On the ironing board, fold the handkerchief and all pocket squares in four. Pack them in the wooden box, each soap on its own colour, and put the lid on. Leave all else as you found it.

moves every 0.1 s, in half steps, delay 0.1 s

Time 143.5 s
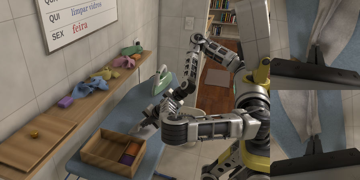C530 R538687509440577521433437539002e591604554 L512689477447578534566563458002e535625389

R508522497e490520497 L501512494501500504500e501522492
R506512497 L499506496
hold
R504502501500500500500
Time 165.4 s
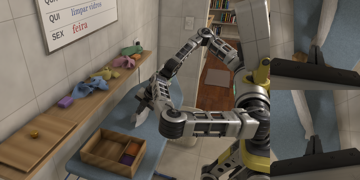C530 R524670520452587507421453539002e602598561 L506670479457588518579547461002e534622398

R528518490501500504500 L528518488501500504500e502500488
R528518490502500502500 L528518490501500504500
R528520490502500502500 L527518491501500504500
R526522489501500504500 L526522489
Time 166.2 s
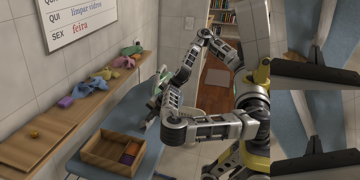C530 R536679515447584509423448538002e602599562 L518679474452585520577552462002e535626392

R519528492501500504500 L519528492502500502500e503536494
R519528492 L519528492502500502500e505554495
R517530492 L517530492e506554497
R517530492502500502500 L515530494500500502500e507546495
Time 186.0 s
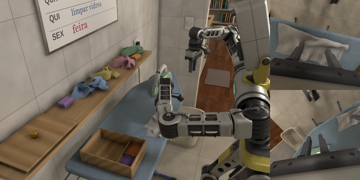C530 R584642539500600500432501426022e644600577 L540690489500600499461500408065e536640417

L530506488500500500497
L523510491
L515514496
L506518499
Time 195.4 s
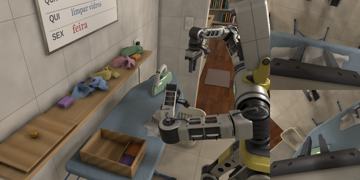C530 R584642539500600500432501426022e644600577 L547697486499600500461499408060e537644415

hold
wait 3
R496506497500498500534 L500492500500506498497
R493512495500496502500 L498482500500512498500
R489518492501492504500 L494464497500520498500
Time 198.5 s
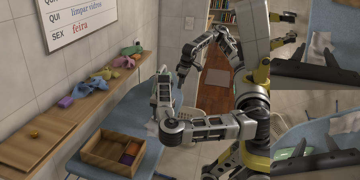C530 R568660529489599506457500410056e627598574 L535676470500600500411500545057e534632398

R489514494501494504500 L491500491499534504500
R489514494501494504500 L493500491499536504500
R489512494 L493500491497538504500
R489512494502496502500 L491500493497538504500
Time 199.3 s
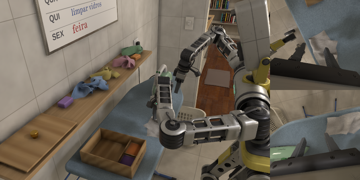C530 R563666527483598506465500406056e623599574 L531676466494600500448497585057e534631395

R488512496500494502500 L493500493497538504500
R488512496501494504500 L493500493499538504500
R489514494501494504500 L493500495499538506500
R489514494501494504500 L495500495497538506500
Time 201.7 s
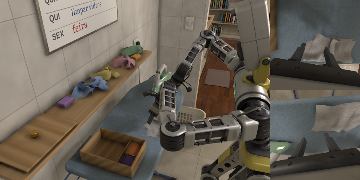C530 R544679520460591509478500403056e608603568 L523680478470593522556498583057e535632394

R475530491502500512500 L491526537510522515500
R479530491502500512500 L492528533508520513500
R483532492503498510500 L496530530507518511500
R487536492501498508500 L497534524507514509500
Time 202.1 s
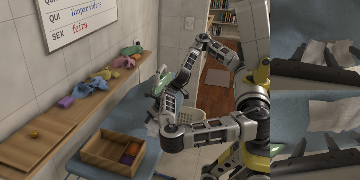C530 R538686518452587511478500402056e602607566 L522686486465588533569500573057e535637395

R489538494501500506500 L498538518505510505500
R492532497501500504500 L496532514504508503500
R496524497501500504500 L499524508502504502500
L499512504
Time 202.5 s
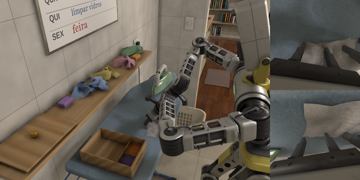C530 R536693516449585512478500402056e598613564 L521693490465585539574500567057e535641396

hold
R500500500 L500500500
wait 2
R500504500 L500504500
R500506500 L500506500
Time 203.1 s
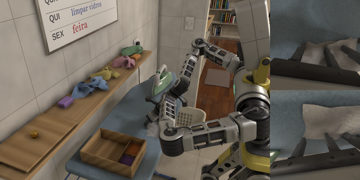C530 R536694516448585512478500402056e598614564 L521694490464585539574500567057e536642397

R500508500
R500508500 L500504500500500500497
R500510500 L500504500500500500509
L500506500
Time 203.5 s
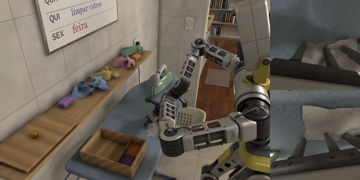C530 R536695516448584512478500402056e598615564 L521695490464585539574500568055e536642397

hold
L500508500
hold
hold
R500508500500500498497 L500508500498500500497
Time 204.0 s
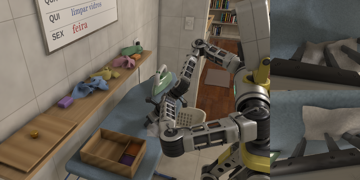C530 R536695516447584512478500402056e598615564 L521695490464585539574500568055e536643397

hold
R500508502500500498497 L498508498498500500497
hold
R502510502500502498497 L498508498498500500497
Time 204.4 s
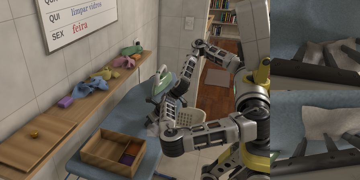C530 R536695516447584511479499402051e598615564 L522695490464585540574499567050e536643397

L498510498
R500508502500500498497 L496510497498500500497
hold
R500510502500500498497 L496510497498500500497
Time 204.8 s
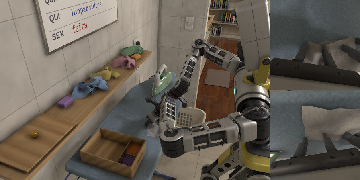C530 R536695516447584511478499402046e598615564 L522695490465584540574499567045e536643397

hold
R502508502500500498497 L496510497498498500497
hold
R500510502500500498497 L499510496498500500497
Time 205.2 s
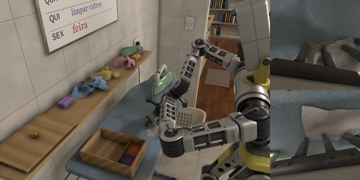C530 R536695516447584511478499402042e598615564 L522695490464584540574499567041e536643396

hold
R502510502501502496497 L496510497496500499497
R502508502
R502508502500500498497 L497512496498498500497
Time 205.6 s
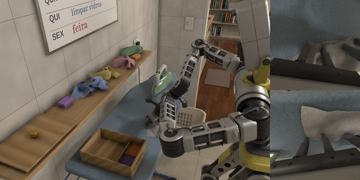C530 R536695516447584511478499402038e598615564 L522695490465584540574499567036e536643396

L497510496498498500500
R500510502500500498497 L497510496496498499497
hold
R502510502500500498497 L497512496498500500497
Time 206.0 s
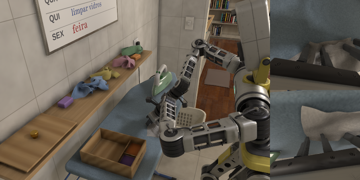C530 R536695516447584511478499402034e598615564 L522695490464584540574499567032e536643397

hold
R500508502500502498497 L495510495496500499497
L495512495
R500510502500500498497 L495512495498498500497
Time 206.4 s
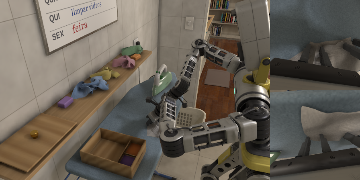C530 R536695516447584511478499402030e598615564 L522695491465584540575499567028e536643396

hold
R502510502500500498497 L497512496496498499497
hold
R502510502501500496497 L495512495496500499497
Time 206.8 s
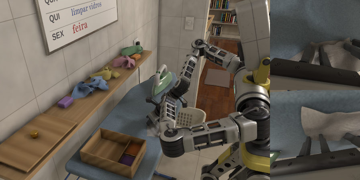C530 R536695516447584511478499402026e598615564 L522695491465584541574499567024e536643397

hold
R500510502500500498497 L495512493498498500497
hold
R502510502500502498497 L495512493496498499497
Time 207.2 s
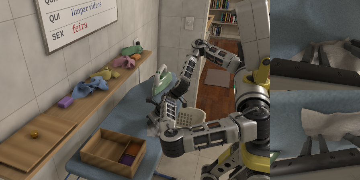C530 R536695516447584511479500402021e598615564 L522695491465584541574499567021e536643397

hold
R500510502500500498497 L495512493496498499497
hold
R502510502500500498497 L493512493496500501497
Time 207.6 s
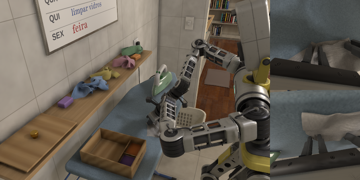C530 R536695516447584511478500402017e597615564 L522695491465584541574498567018e536643397

hold
R500510502501500496497 L493512493496498499497
hold
R499510504500500498497 L495512493496498499497
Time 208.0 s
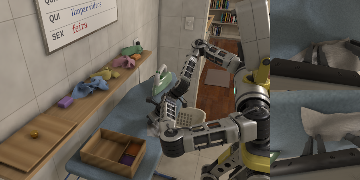C530 R536695516447584511478500402013e597615564 L522695491465584541574499567014e536643397

hold
R501510504500502498497 L495512495496498499497
hold
R502510502500500498497 L495510495498500500497
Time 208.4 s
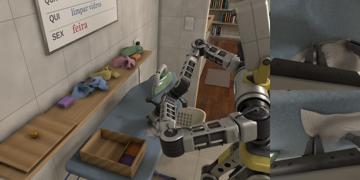C530 R536695516447584511478499402006e598615564 L522695491465584540574499567010e536643397

hold
L497510496496498499497
L497512496496498499500
hold
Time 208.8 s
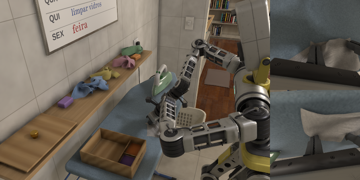C530 R536695516447584511479499402002e598615564 L522695490465584540574499567002e536643397

L497510496
hold
L497510496498500500507
R500508502
L498510498
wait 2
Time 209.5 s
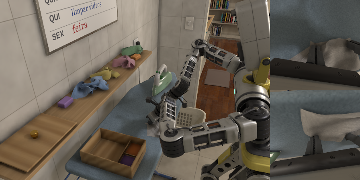C530 R536695516447584511478500402002e598615564 L522695490464584540574499567002e536643396

R500510500 L498512498
hold
R500508500 L498510498
hold
L500510498
hold
L500510500
R500508498
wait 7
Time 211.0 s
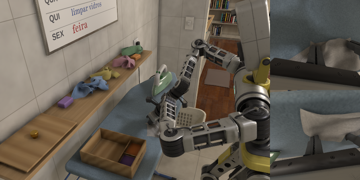C530 R536695516447584512478500402002e597615564 L522695490464584540574500567002e536643397

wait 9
R500510498
hold
R500508498
hold
L500512500
hold
hold
R500500498 L500502498
R500490498 L501492494498498498500
R500472498 L501476492
R501458496500498500500 L503460490500498500500
R503454496 L505452491500496500500
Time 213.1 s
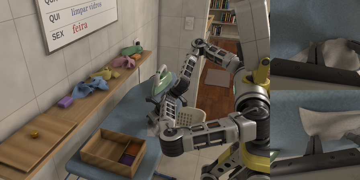C530 R536692515448585511478500402002e598613564 L522693489464585539574500568002e536641396

R503452496500498500500 L504450488500496500500
R504450497 L506450489
R504450497500498500500 L506448489500498502500
R504450497 L506450489500496502500
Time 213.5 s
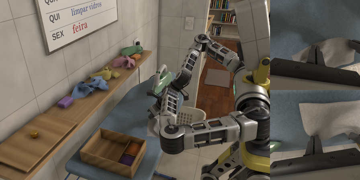C530 R537682514448585511480500402002e601607565 L523682487464585539572500569002e535636394

R504450497500498500500 L507450491500496500500
R505448495e516468498 L507448491500496500500
R505448495500498502500e516468498 L508446489502496500500
R505444493 L508446489502496500500
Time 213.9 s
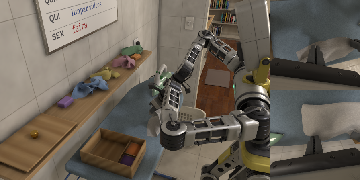C530 R538671514447584510481500402002e605601565 L524671485462584538570500571002e535630393

R507442495500498502500 L507442491502496502500
R509442495502498502500 L509442491500496502500
R509442493 L509442491500496502500
R511446491500498500500 L511446489502496502500
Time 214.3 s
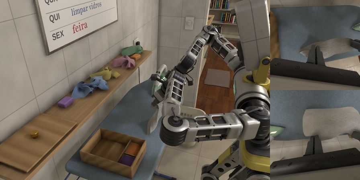C530 R539658512446583509483500402002e609595565 L526658482460584537568500573002e535624392

R513450494500498502500 L513450490502496500500
R515458494 L516456488500496500500
R517464490500498502500 L518464488500496502500
R522474489e517482496 L522474487
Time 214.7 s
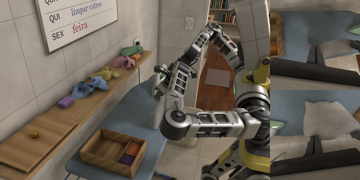C530 R542647511445583509484500401002e613591565 L529647480458583537566500575002e535618391

R528482488 L528482484
R536486485 L537486481
R541490483 L541490481
R536494487 L534496484
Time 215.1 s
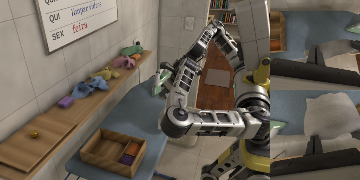C530 R548642507444582508485499401002e616588564 L535642476457582537565500576002e536615390

R525498491 L524498489
R513500496 L513500496
L504500499
hold
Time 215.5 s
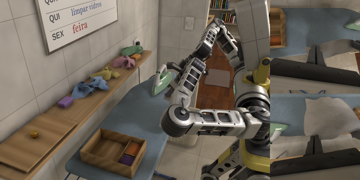C530 R554641505444582508485499401002e618587564 L541642474457582537565500576002e536613390

hold
hold
hold
hold
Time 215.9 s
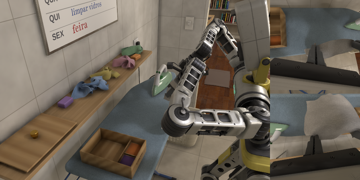C530 R554641505444583508485499401002e618587564 L541642474457583537565500576002e536613390

R502500500502500500500
hold
hold
hold
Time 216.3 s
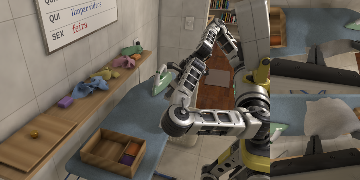C530 R554641505444582509485500401002e617586564 L541642474457583537565500576002e536613390

hold
hold
hold
hold
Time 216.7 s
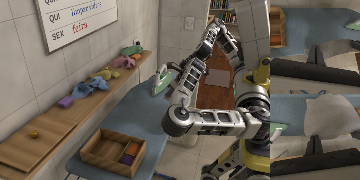C530 R554641505444582509485500401002e617586564 L541642474457583537565500576002e536613390

hold
hold
hold
hold
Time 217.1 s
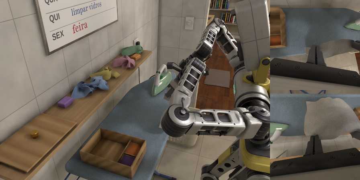C530 R554641505444582509485500401002e617586564 L541642474457583537565500576002e536613390

hold
hold
hold
hold
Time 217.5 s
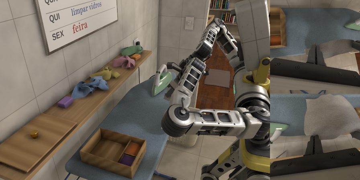C530 R554641505444582509485500401002e617586564 L541642474457583537565500576002e536613390

hold
hold
hold
hold
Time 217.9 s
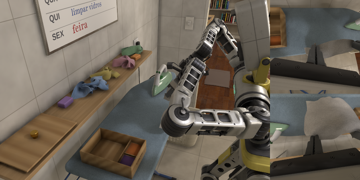C530 R554641505444582509485500401002e617586564 L541642474457583537565500576002e536613390

hold
hold
hold
hold
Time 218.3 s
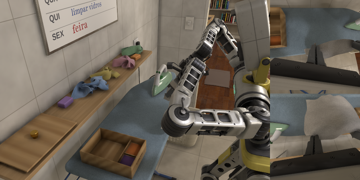C530 R554641505444582509485500401002e617586564 L541642474457583537565500576002e536613390

hold
hold
hold
hold
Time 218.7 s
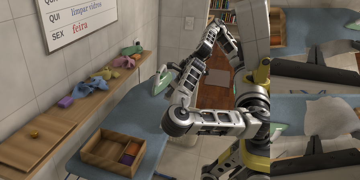C530 R554641505444582509485500401002e617586564 L541642474457583537565500576002e536613390

hold
hold
hold
hold
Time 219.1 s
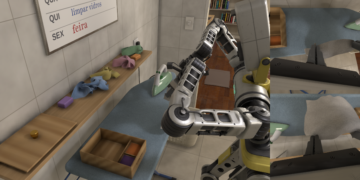C530 R554641505444582509485500401002e617586564 L541642474457583537565500576002e536613390

R508500497 L509500495
R519500494500500498500 L517500490498500498500
R530500490501500496500 L528498486
R536500489501500496500 L534500484498500498500
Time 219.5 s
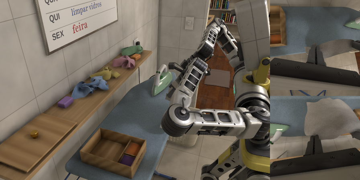C530 R557641504445583509485500401002e618586564 L544642473458583536565500576002e536613390

R536502489501500496500e511488495 L532500484496500497500
R529502492501500496500e509488495 L526500485497500496500
R519508494501500494500 L517506490
R510516497 L509516495496498497500
